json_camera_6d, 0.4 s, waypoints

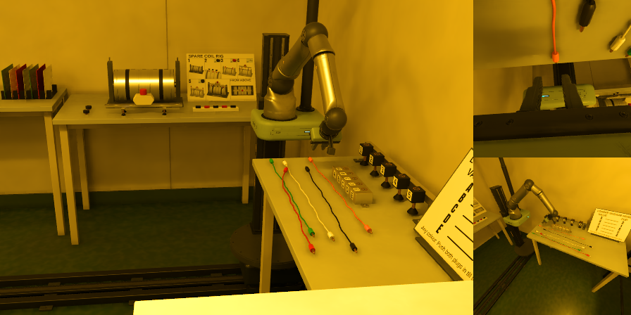R 318 -42 1950, -12 41 90, -99 3 -15, 28. Base. Camera 1545, 2 -94 -35
{"arm": {"position": [0.318, -0.042, 1.950], "rotation": [0.087, 0.911, -0.402, -0.988, 0.028, -0.149], "gripper": 0.028}, "base": [0.000, 0.000, 0.000]}

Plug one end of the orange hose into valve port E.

{"arm": {"position": [0.301, 0.001, 2.016], "rotation": [0.093, 0.911, -0.402, -0.987, 0.032, -0.157], "gripper": 0.028}, "base": [0.000, 0.000, 0.000]}
